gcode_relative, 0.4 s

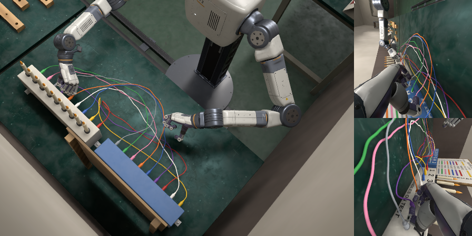R 717 -286 48, 74 -4 -67, 0 100 -6, 5, tips 17 32 106, 18 62 108, 6 44 74, -10 41 66, -21 39 59. L 538 193 102, 71 -3 -70, 10 99 6, 32, tips 16 -14 108, 16 -79 109, 6 -44 74, -10 -40 66, -22 -39 59. Base. Camera 933 434 1490, -31 -18 -93, -68 73 9

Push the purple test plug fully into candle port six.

T1 G91 G1 X1.3 Y0.2 Z-2.3 A0.1 B0.0 C2.0 S2.1
T1 M100 (thumb) 0.6 3.0 -1.5
T1 M100 (index) 0.8 -2.9 -1.5
T1 M100 (middle) 0.1 -0.2 -1.2
T2 G91 G1 X0.0 Y0.0 Z0.0 A0.0 B0.0 C0.0 S32.1
